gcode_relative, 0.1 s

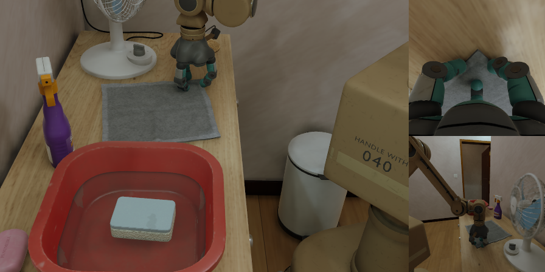R 292 -523 21, 0 0 -100, 34 94 0, 37, tips 0 -30 119, 25 15 120, -25 14 120. Camera 1014 226 624, -57 -56 -60, -71 70 3

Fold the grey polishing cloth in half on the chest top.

G91 G1 X0.0 Y0.0 Z0.0 A0.0 B0.0 C0.0 S37.8
M100 (thumb) 0.0 1.5 0.0
